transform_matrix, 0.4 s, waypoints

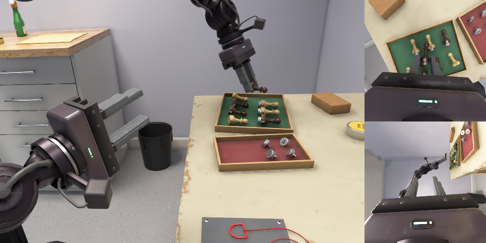R 452 219 181, -13 98 16, -2 15 -99, 38. L 366 659 82, 41 13 -90, 19 -98 -5, 26. Camera 803 -10 350, -67 61 -43, 69 72 -5
right matrix: 0.992 -0.017 -0.129 0.452 0.130 0.154 0.979 0.219 0.003 -0.988 0.155 0.181; gripper: 0.038
left matrix: 0.892 0.189 0.411 0.366 0.148 -0.981 0.129 0.659 0.427 -0.054 -0.903 0.082; gripper: 0.026

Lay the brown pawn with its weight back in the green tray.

right matrix: 0.991 -0.018 -0.129 0.452 0.130 0.155 0.979 0.220 0.003 -0.988 0.156 0.181
left matrix: 0.757 0.545 0.361 0.350 0.471 -0.838 0.277 0.736 0.453 -0.040 -0.891 0.041; gripper: 0.000
